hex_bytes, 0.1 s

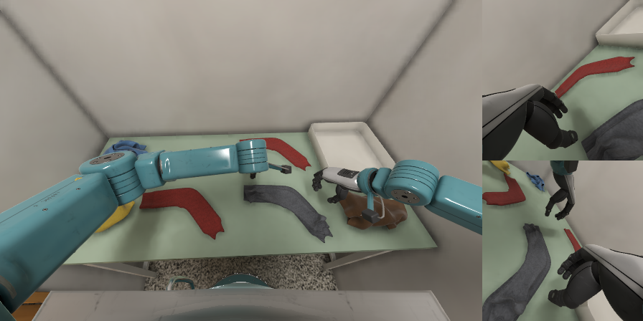R 257 485 250, 0 100 0, -56 1 83, 34, tips 15 22 124, 21 71 125, 4 71 125. L 37 484 341, 1 100 0, 3 0 -100, 38, tips 15 -20 125, 21 -73 125, 4 -73 125. Base. Head 0 52. Camera 1387, 0 79 62, 100 0 0

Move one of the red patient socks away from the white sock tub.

7628AC7DB8008057D9A358008008008008008008008008007DB76F7DE7FE8007F098C800800800800800800800800800800800800800800
